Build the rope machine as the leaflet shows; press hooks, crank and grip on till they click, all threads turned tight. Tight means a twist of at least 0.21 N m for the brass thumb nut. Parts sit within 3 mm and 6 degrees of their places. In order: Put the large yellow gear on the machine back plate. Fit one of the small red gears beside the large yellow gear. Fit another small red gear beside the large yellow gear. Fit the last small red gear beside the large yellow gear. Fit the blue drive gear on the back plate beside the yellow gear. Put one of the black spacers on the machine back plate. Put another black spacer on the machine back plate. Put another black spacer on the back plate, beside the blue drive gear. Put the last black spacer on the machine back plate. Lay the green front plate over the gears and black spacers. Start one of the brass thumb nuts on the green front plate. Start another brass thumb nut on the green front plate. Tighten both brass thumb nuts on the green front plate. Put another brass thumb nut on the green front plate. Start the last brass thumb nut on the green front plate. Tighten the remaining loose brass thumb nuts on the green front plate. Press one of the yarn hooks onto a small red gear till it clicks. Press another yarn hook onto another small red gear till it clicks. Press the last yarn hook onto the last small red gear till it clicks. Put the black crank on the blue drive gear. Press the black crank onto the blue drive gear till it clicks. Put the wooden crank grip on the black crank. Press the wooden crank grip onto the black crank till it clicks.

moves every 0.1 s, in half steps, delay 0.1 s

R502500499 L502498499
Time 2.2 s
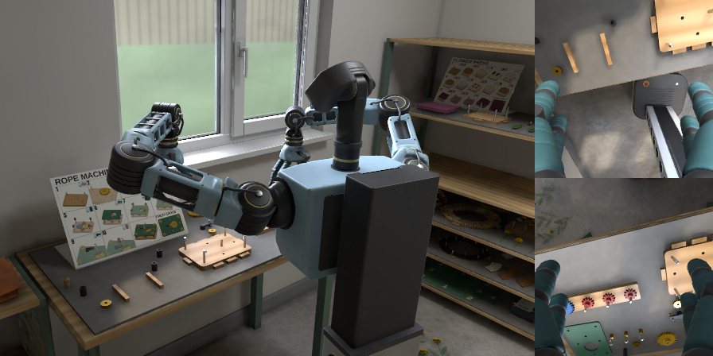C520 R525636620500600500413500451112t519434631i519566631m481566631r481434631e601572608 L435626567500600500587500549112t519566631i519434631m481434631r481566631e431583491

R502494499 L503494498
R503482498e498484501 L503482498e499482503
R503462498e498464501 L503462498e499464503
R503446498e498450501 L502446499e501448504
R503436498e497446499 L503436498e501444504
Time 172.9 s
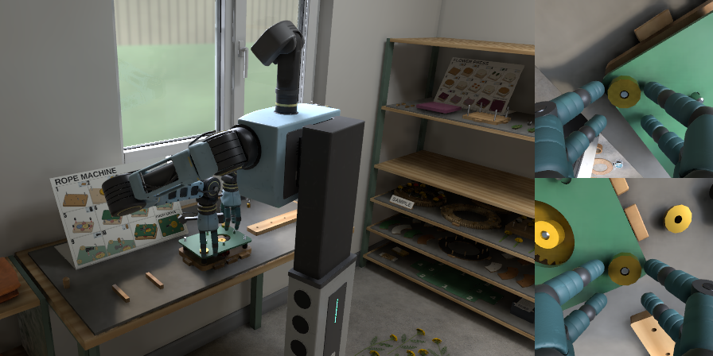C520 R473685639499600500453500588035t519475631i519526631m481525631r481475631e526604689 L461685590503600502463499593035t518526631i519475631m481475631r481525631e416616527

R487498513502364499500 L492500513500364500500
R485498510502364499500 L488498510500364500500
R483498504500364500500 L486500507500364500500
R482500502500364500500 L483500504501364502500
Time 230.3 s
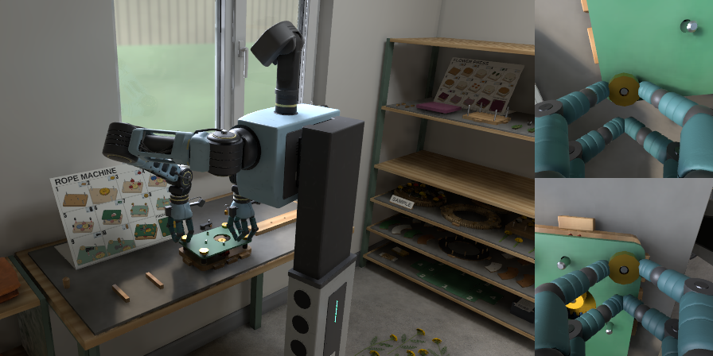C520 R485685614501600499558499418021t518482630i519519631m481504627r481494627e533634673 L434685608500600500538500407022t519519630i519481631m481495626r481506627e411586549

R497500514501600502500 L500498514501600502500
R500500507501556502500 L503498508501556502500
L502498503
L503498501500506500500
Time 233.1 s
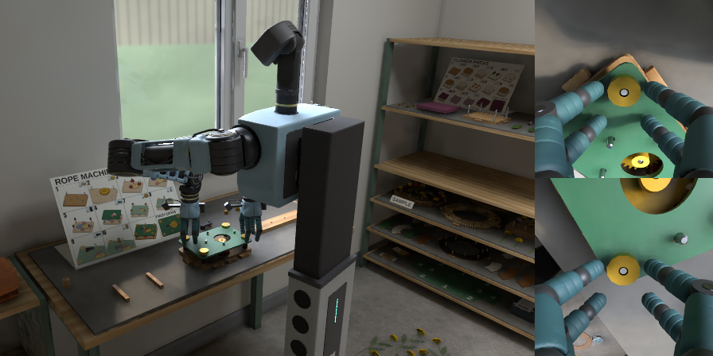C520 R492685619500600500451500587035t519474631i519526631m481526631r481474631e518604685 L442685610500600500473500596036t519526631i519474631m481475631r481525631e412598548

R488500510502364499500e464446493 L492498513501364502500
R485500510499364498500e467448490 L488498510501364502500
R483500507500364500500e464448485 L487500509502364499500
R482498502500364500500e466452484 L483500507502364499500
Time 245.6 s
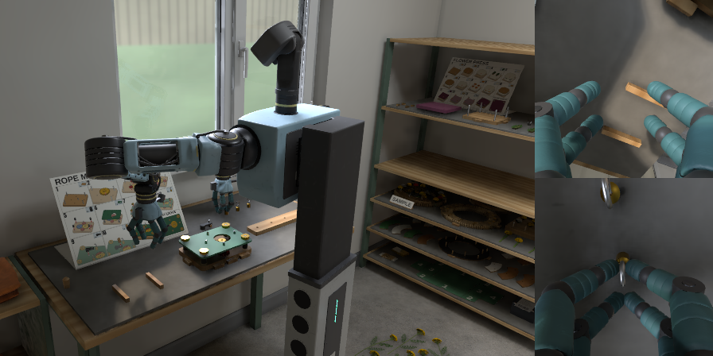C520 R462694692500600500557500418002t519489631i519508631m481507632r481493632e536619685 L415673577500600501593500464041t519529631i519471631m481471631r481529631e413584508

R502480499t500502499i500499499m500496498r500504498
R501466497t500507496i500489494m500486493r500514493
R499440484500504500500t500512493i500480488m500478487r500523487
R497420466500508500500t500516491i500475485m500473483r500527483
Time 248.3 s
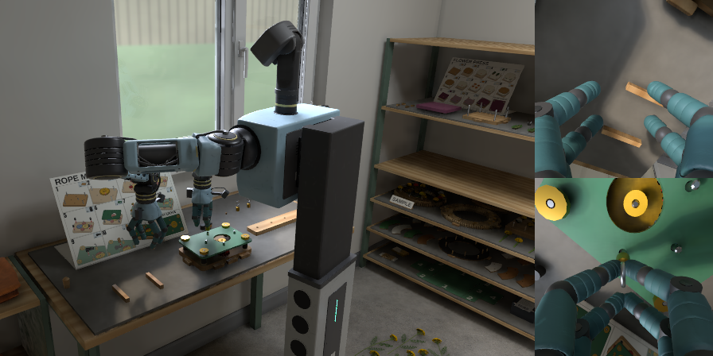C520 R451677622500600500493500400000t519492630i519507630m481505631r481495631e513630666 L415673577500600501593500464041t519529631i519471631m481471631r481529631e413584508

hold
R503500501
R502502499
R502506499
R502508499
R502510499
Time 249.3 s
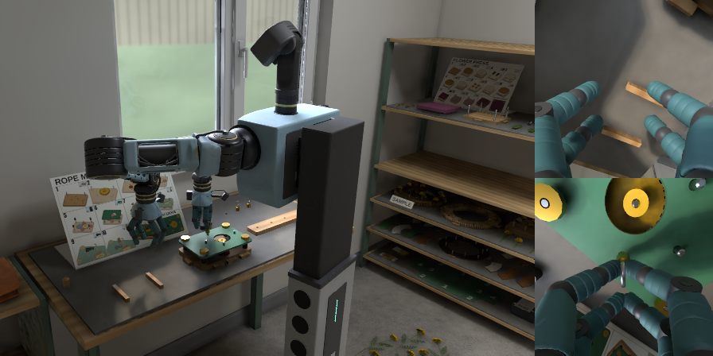C520 R451680622500600500494500400000t519492630i519507630m481505631r481495631e514631665 L415673577500600501593500464041t519529631i519471631m481471631r481529631e413584508

R503508501
hold
hold
R503504501
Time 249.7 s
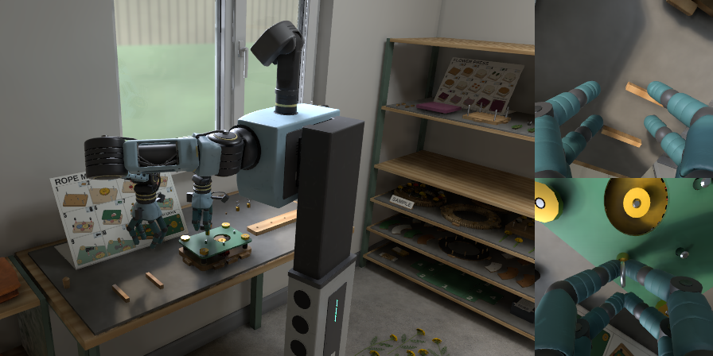C520 R451681622500600500494500400000t519492630i519507630m481505631r481495631e514631665 L415673577500600501593500464041t519529631i519471631m481471631r481529631e413584508

R503508501
R503512501
R503516501
R503520501
R503522501
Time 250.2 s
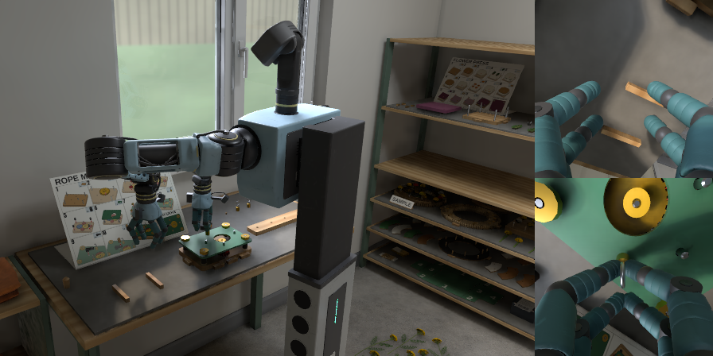C520 R451682622500600500494500400000t519492630i519506630m481505631r481495631e514631665 L415673577500600501593500464041t519529631i519471631m481471631r481529631e413584508

R503524501
hold
R501522502
hold
R501514502
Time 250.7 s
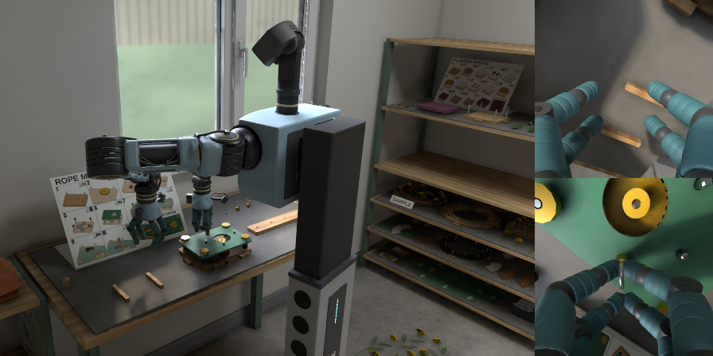C520 R451682622501600500494500400000t519491630i519506629m481505631r481495631e513631665 L416673577500600501593501464041t519529631i519471631m481471631r481529631e413584508

R501508502
R503502501
R503496501
R503492501
R503490501
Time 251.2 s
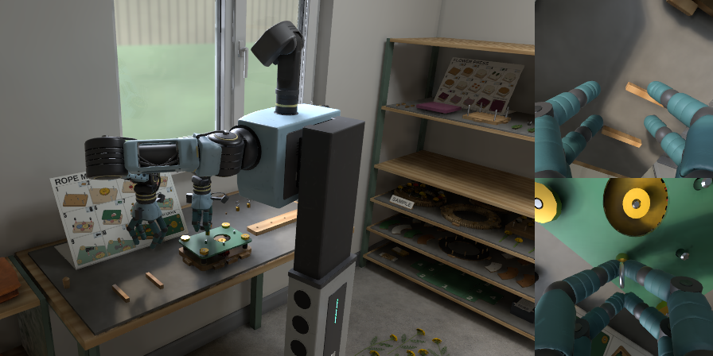C520 R451682622500600500494500400000t519492630i519506630m481505631r481495631e514631665 L415673577500600501593500464041t519529631i519471631m481471631r481529631e413585508

R503490501
hold
hold
hold
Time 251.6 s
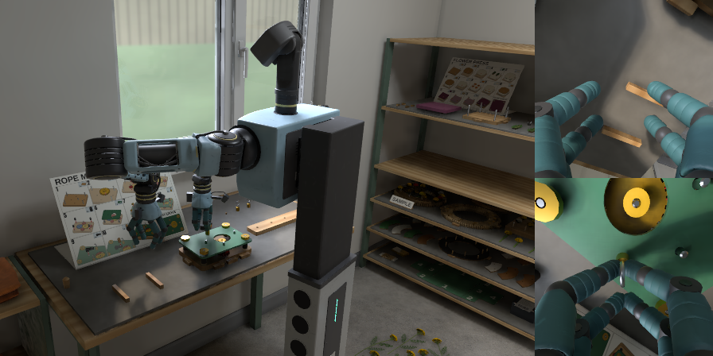C520 R451681622499600500493500400000t519492630i519506630m481505631r481495631e514631665 L415673577500600501593500464041t519529631i519471631m481471631r481529631e413584508

hold
R503498501t500508497i500488494m500486493r500514493
R503500501t500500499i500500499m500501500r500501500
Rt500498500i500502500m500502500r500498500
Rt500496500i500504500m500504500r500496500
R503486501t500490500i500509500m500511499r500488499
R503468501t500490500i500510500
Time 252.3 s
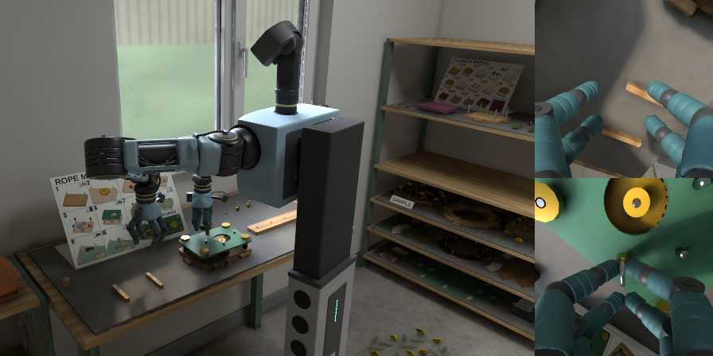C520 R451681622500600500493500400005t519488630i519509630m481509632r481492632e514631665 L415673577500600501593500464041t519529631i519471631m481471631r481529631e413584508

R503442501t500495501i500507501m500508500
R503424501e482472512
R504432507500498500500m500501500e483464521
R507452522500494500500e492460532
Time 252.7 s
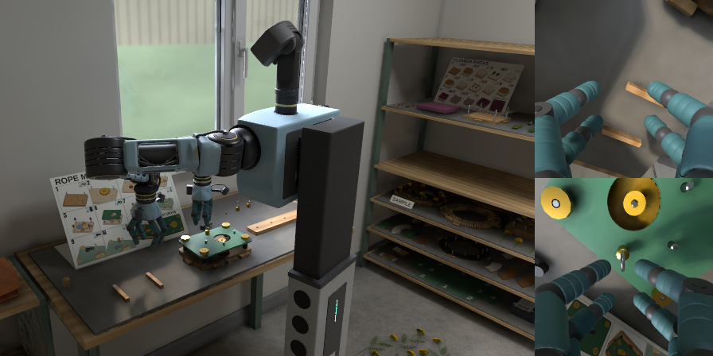C520 R451670622499600500493500400020t519481631i519518631m481518631r481482631e512626668 L415673577500600501593500464041t519529631i519471631m481471631r481529631e413584508

R516476554499486498500e518466546
R524488587499476498500
R532496618500466500500
R539498635500462500500
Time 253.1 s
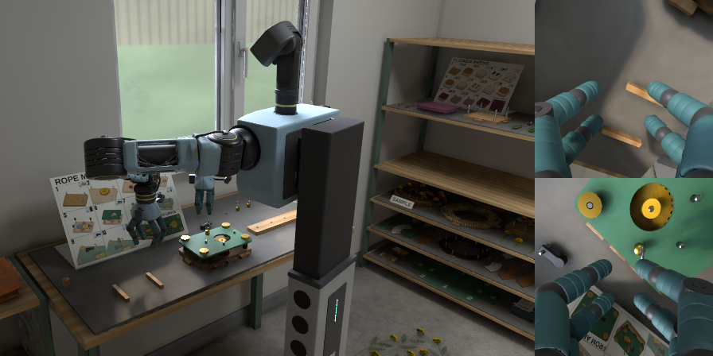C520 R453666632500600500504500400020t519482631i519518631m481518631r481482631e518621677 L415673577500600501593500464041t519529631i519471631m481471631r481529631e413585508

R541500643500458500500
R542500644502458499500
R540500644502458499500
R540502644502458499500
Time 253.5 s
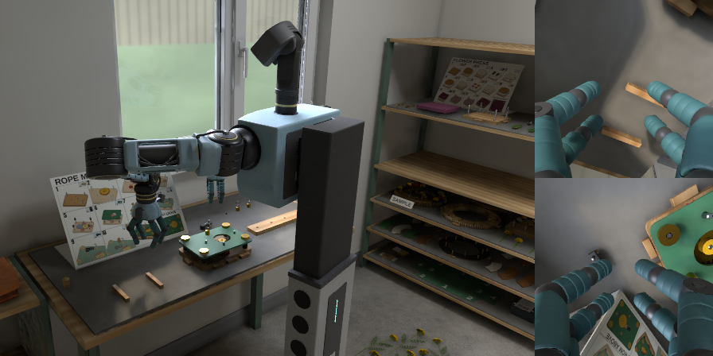C520 R461666657500600499529500404020t519482631i519518631m481518631r481482631e534615687 L415673577500600501593500464041t519529631i519471631m481471631r481529631e413585508

R541514646502458499500
R542532644502458499500
R542560640503460501500
R541582631503462501500
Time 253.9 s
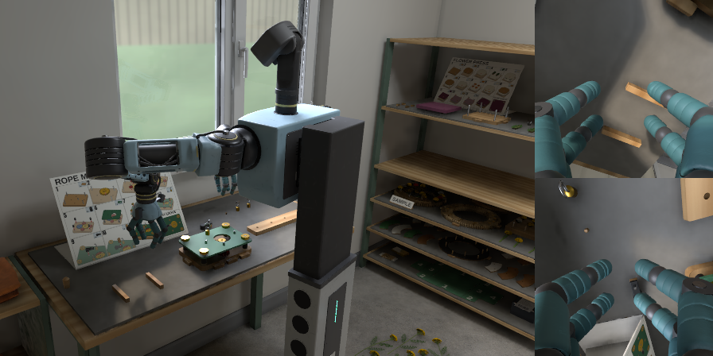C520 R468670683500600499552499415020t519482631i519518631m481518631r481482631e545610690 L415673577500600501593500464041t519529631i519471631m481471631r481529631e413585508

R532580603503470501500
R523562571503478501500
R513536537503488501500
R507516514
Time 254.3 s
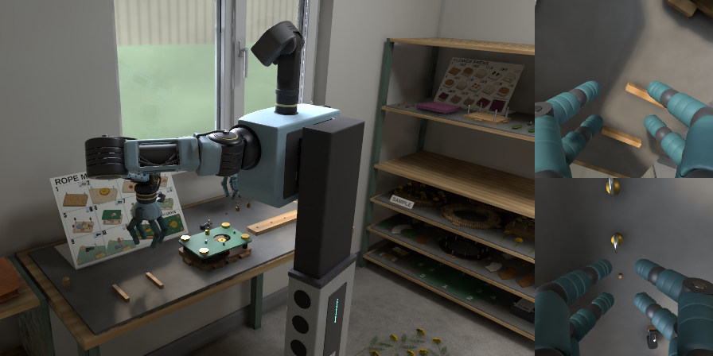C520 R473682701500600500566499425020t519482631i519518631m481518631r481482631e547612690 L415673578500600501593500464041t519529631i519471631m481471631r481529631e413585508

hold
hold
R501500497500500500500
hold
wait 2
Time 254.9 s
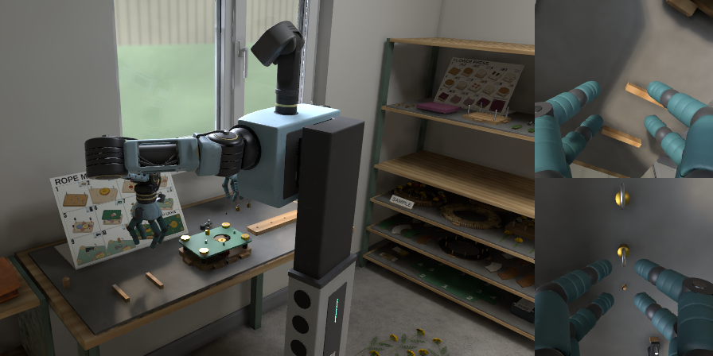C520 R473684702500600500567500426020t519482631i519518631m481518631r481482631e547612690 L415673577500600501593500464041t519529631i519471631m481471631r481529631e413585508

hold
R501498497
R499498496
hold
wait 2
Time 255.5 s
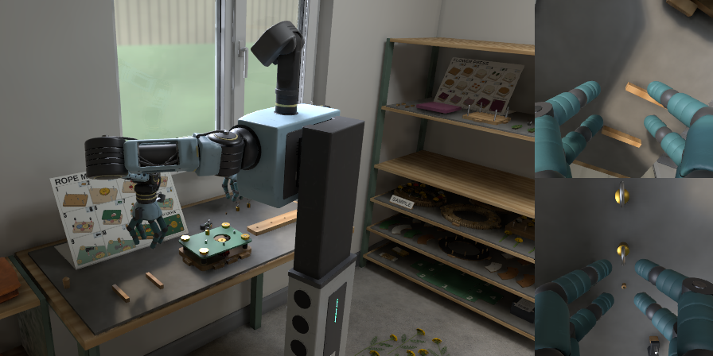C520 R473684701500600500567500426020t519482631i519518631m481518631r481482631e547612690 L415673577500600501593500464041t519529631i519471631m481471631r481529631e413585508

R502514499
R503528501
R503542501
R502546499
R502540499
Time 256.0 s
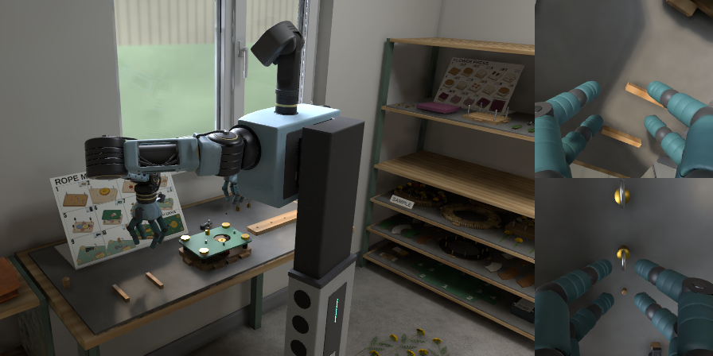C520 R473689702500600500567500426020t519482631i519518631m481518631r481482631e546614689 L415673577500600501593500464041t519529631i519471631m481471631r481529631e413585508

R502528499
R502514499
R502506499
hold
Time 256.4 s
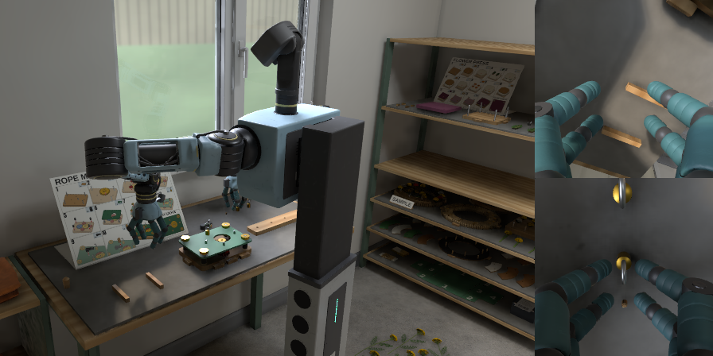C520 R473694702500600500567500426020t519482631i519518631m481518631r481482631e545616688 L415673577500600501593500464041t519529631i519471631m481471631r481529631e413585508

hold
hold
Rt500505500i500495500m500495500r500505500
R502500499
Rt500505500i500495500m500495500r500505500
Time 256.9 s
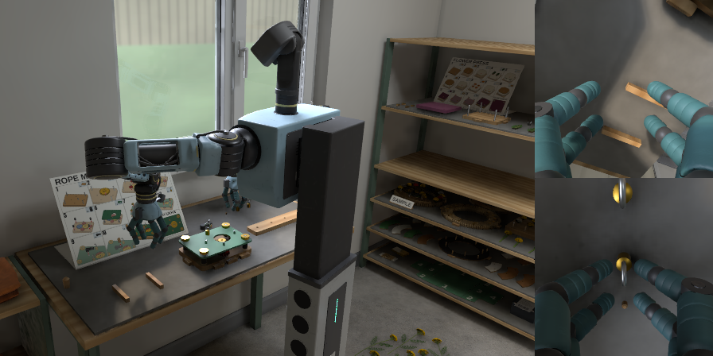C520 R473694702500600500567500426013t519485631i519515631m481515631r481485631e545616688 L415673577500600501593500464041t519529631i519471631m481471631r481529631e413585508

R502498499t500505500i500495500m500495500r500505500
R501498497t500505500i500495500m500495500r500505500
Rt500505500i500495500m500495500r500505500
Rt500505500i500495500m500495500r500505500
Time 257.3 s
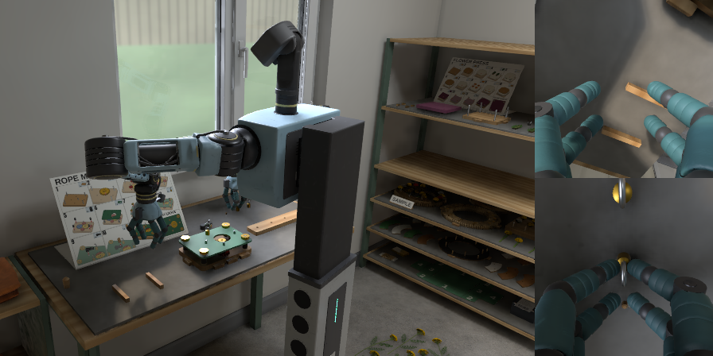C520 R473694701500600500567500426003t519491631i519510631m481510631r481490631e545616688 L415673577500600501593500464041t519529631i519471631m481471631r481529631e413585508

R502498499t500505500i500494500m500495500r500505500
Rt500503499i500495498m500496499r500504499
R502500499500502500500t500509495i500485492m500488493r500512493
R502500499t500515491i500477486m500479487r500520488
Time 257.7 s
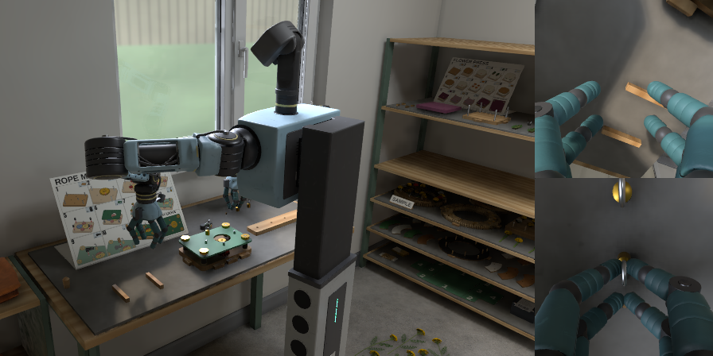C520 R473694701500600500567500426000t519492632i519508632m481506631r481494631e545616688 L415673577500600501593500464041t519529631i519471631m481471631r481529631e413585508

R502496499t500517490i500475484m500477485r500522485
R502494499t500514493i500479488m500482489r500518489
R502490499t500508496i500487493m500489494r500511494
R502480499t500507497i500489495m500492496r500508496
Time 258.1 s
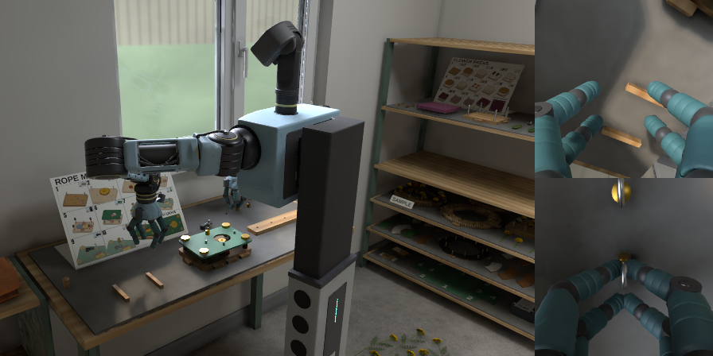C520 R473693701500600500566500425000t519493631i519507631m481505630r481495630e545615688 L415673577500600501593500464041t519529631i519471631m481471631r481529631e413585508

R502464496500498500500
R501438483500494500500
R501416461500486500500
R503404424500474500500i500487494m500490495r500510495
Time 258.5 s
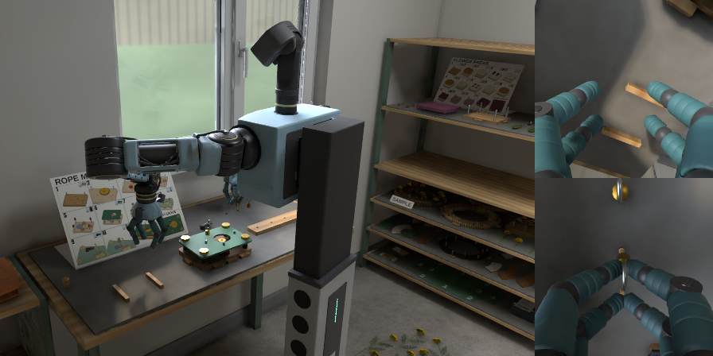C520 R473684699500600500569500427000t519493631i519508631m481506630r481494630e547612690 L415673577500600500593500464041t519529631i519471631m481471631r481529631e413585508

R503408388500462500500t500509496i500485493m500487494r500513494
R501432360500452500500t500511495i500482491m500485492r500515492
R502462347499448498500t500513494i500480489m500483491r500517491
R502488343499446498500t500514493i500478487m500480489r500519489
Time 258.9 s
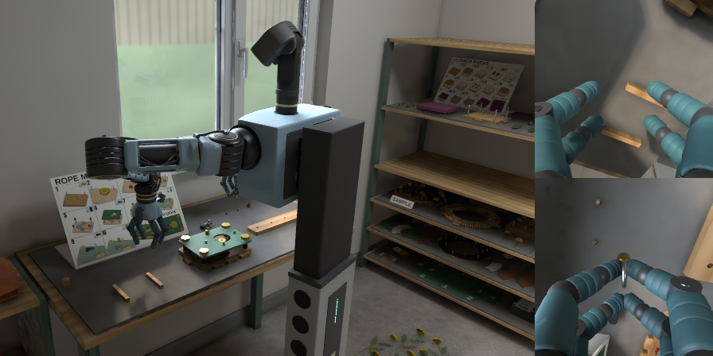C520 R473671677500600501585501448000t519493631i519507631m481505630r481494630e548610690 L415673577500600501593500464041t519529631i519471631m481471631r481529631e413585508

R503504340497444499500t500516491i500476485m500478487r500522487
R503510340497444499500
R505512341497444499500i500476486m500479487
R505512344499444498500t500515492r500521487
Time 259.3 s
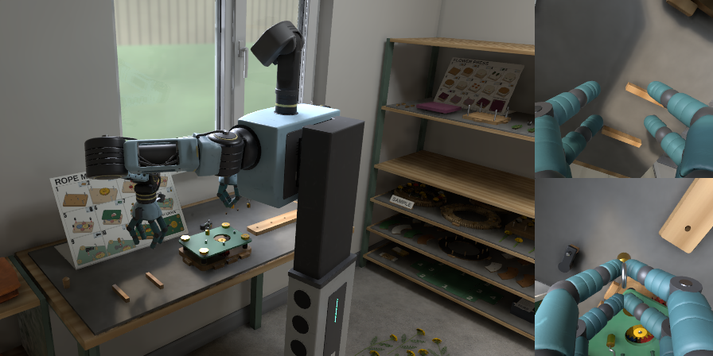C520 R472673649500600501598500479000t519493630i519507631m481505630r481495630e539616687 L415673577500600500593500464041t519529631i519471631m481471631r481529631e413585508

R506512345499444498500t500514493i500478488m500481489r500519489
R504512346497446499500t500515492i500476486m500479487r500521487
R505512348498446501500
R504510354498448501500
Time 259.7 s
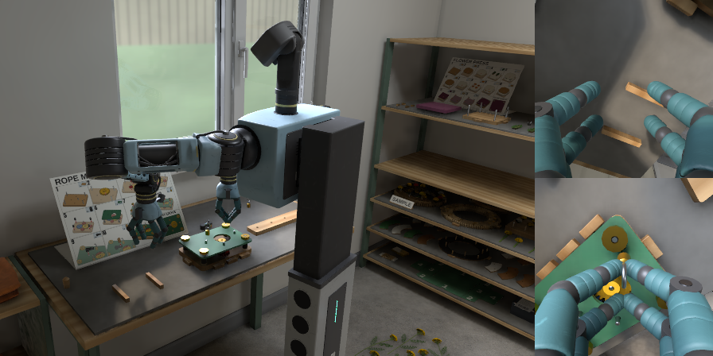C520 R473675622500600501599500513000t519493630i519507631m481505630r481495630e523623679 L415673577500600501593500464041t519529631i519471631m481471631r481529631e413585508

R504510364498450501500
R504508394498460501500
R505504427498472501500
R504502462
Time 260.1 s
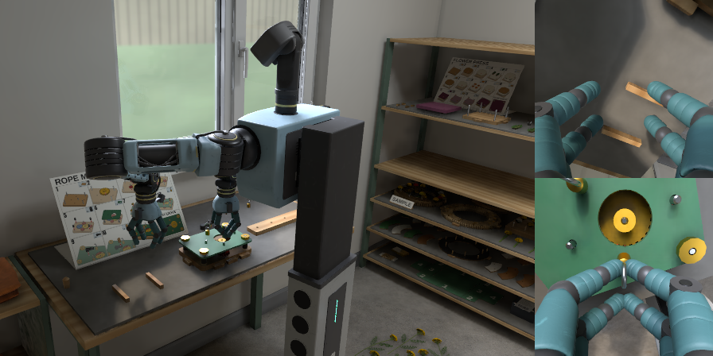C520 R473677602500600501593500538000t519493630i519507631m481505630r481495630e511627667 L415673577500600501593500464041t519529631i519471631m481471631r481529631e413585508

Rt500513494i500479489m500482490r500518490
Rt500508496i500486493m500489494r500511494
Rt500506497i500489495m500492496r500508496
R503498501
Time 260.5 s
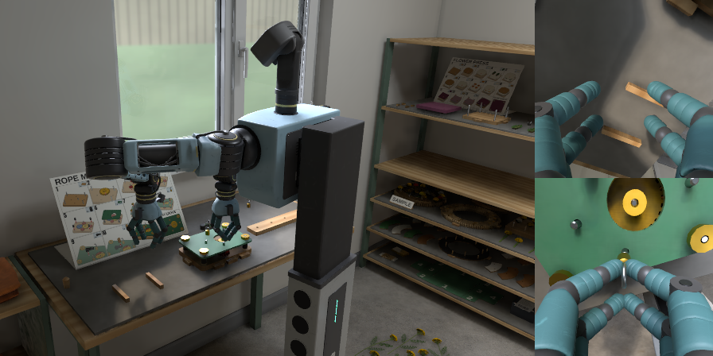C520 R473677600500600500592500540000t519493631i519507631m481506630r481494630e510627666 L415673577500600501593500464041t519529631i519471631m481471631r481529631e413585508

Rt500507497r500509496
hold
R504500502
hold
R504500502
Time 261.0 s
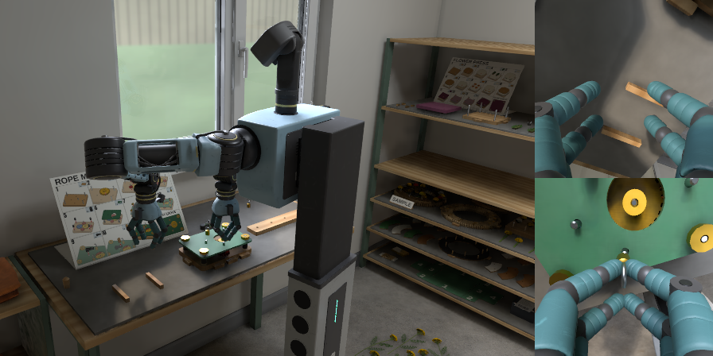C520 R473677600500600500592500540000t519492631i519507631m481506630r481494630e510627666 L415673577500600501593500464041t519529631i519471631m481471631r481529631e413585508

hold
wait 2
R503502501
R503504501
R504508502
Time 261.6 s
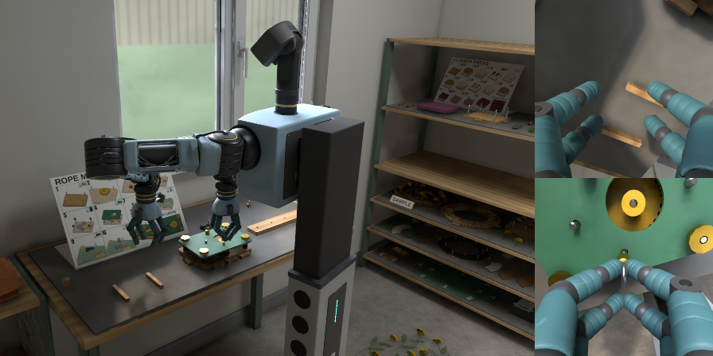C520 R473677600500600500592500540000t519492631i519507631m481506630r481494630e510627667 L415673577500600501593500464041t519529631i519471631m481471631r481529631e413585508

R503510501
R503512501
R503514501
R503514501
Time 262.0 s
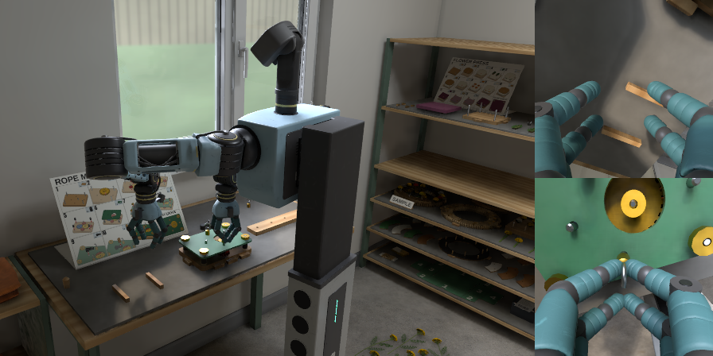C520 R473679600500600500592500540000t519492631i519507631m481506630r481494630e511627666 L415673577500600501593500464041t519529631i519471631m481471631r481529631e413585508

R503512501
R503508501
hold
hold
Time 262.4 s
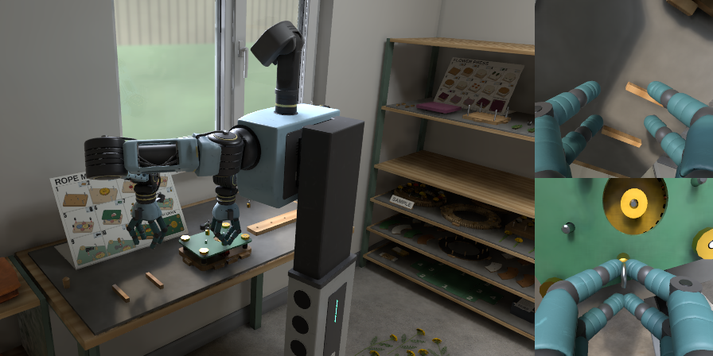C520 R473681600500600500592500540000t519492631i519507631m481506630r481494630e511628666 L415673577500600501593500464041t519529631i519471631m481471631r481529631e413585508

hold
R503504501
R503508501
R503512501t500508497i500487494m500490495r500510495
R503516501t500510496i500485493m500487494r500513494
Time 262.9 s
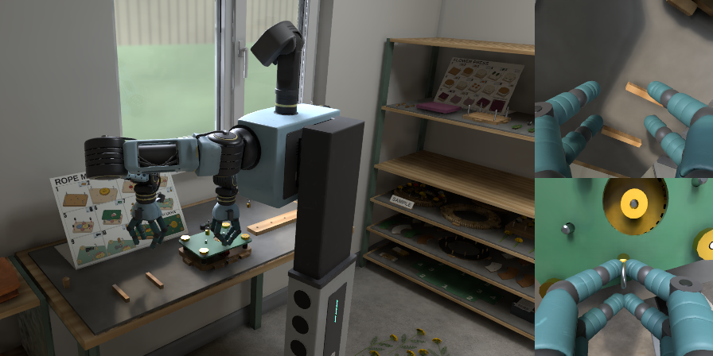C520 R473681600499600500592500540000t519493630i519507631m481506630r481494630e511628666 L415673577500600501593500464041t519529631i519471631m481471631r481529631e413584508

R503520501t500511495i500483491m500485492r500515492
R503522501t500513494i500481490m500483491r500517491
R503522501t500515493i500478488m500481489r500520489
R503522501t500516492i500476486m500478487r500522487
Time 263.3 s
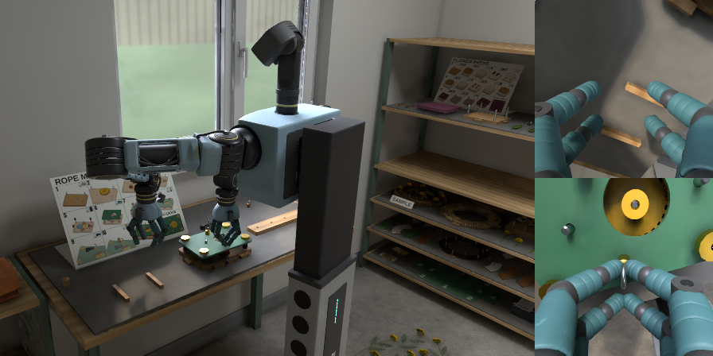C520 R473682600499600501592501540000t519493630i519507630m481505630r481495630e511628666 L415673577500600501593500464041t519529631i519471631m481471631r481529631e413584508

hold
Rr500521487
R506514501i500476487
R506508501
R506502501
R506496501
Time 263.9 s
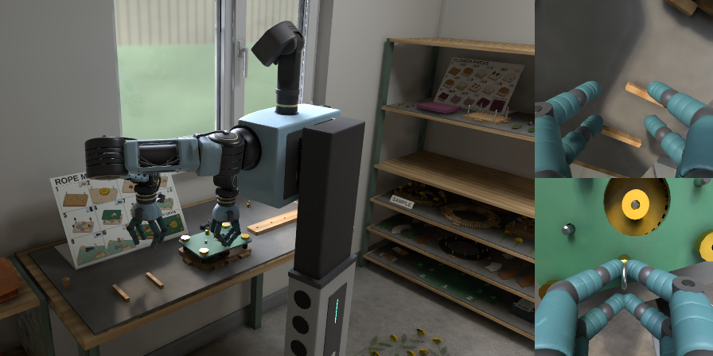C520 R473682600499600501592501540000t519493630i519508630m481505630r481495630e511628666 L415673577500600501593500464041t519529631i519471631m481471631r481529631e413585508

R504492499
R504490499499500498500
Rt500511495i500483491m500485492r500514492
R503494501t500507497i500489495m500492496r500508496
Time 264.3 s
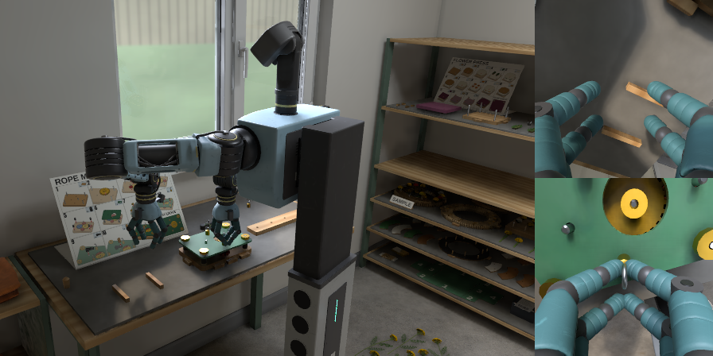C520 R473681600500600500592500540000t519493630i519507630m481505630r481495630e511628666 L415673577500600501593500464041t519529631i519471631m481471631r481529631e413585508

Rt500509497i500487494m500489495r500511495
Rt500511495i500484492m500486493r500514493
Rt500512494i500481490m500484491r500516491
Rt500514493i500479489m500482490r500518490
Rt500515492i500477487m500479488r500521488
Rt500516491i500476486m500478487r500521487
